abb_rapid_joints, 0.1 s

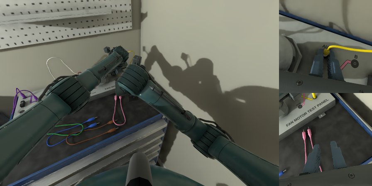R joints 47 0 -52 109 8 -110 51, 482 28 1087, 64 6 -77, 10 -99 0, 23. L joints 74 -4 -54 25 17 -71 64, 734 158 1013, 50 35 -79, 57 -82 -1, 10. Torso joints 492. Base. Head 0 43. Camera 112 0 1425, 73 0 -68, 0 -100 0
T_ROB_R: MoveAbsJ [46.7,0.3,-52.2,109.1,8.4,-109.9,50.6], vmax, fine, tool0;
T_ROB_R: g_MoveTo 22.9;
T_ROB_L: MoveAbsJ [74.0,-4.0,-54.3,24.7,16.8,-71.3,64.4], vmax, fine, tool0;
T_ROB_L: g_MoveTo 10.3;
Set_torso [492.4];
Set_base [0.0,0.0,0.0];
Set_head [-0.1,43.1];

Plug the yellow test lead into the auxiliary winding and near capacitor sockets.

T_ROB_R: g_MoveTo 24.9;
T_ROB_L: MoveAbsJ [74.1,-4.0,-54.2,24.7,16.8,-71.4,64.3], vmax, fine, tool0;
T_ROB_L: g_MoveTo 21.5;
Set_base [0.0,0.1,0.0];
